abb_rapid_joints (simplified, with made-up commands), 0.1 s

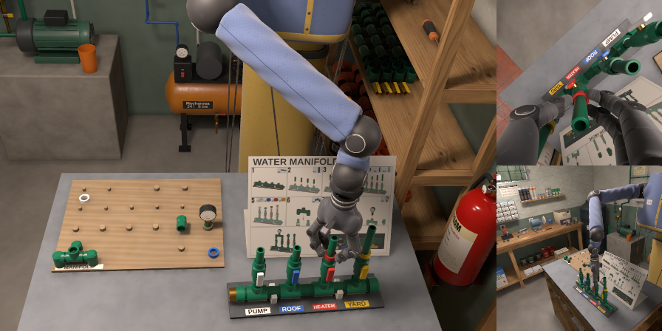R joints 94 -2 -118 66 -65 14 -75, 868 147 1016, 1 1 -100, -56 -83 -1, 22, tips 0 -23 177, 15 22 178, -15 20 178. Torso joints 913. Base. Camera 1747 -44 2092, -73 -3 -68, -8 100 5
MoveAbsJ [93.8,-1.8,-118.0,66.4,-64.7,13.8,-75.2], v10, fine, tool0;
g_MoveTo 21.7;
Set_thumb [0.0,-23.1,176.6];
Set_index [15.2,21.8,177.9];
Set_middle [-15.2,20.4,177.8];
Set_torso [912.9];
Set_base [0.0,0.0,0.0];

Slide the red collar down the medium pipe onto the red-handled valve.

MoveAbsJ [94.0,-1.8,-117.9,66.4,-64.9,14.0,-75.2], v10, fine, tool0;
g_MoveTo 25.5;
Set_thumb [0.0,-25.6,176.5];
Set_index [15.2,24.8,177.8];
Set_middle [-15.2,23.4,177.8];
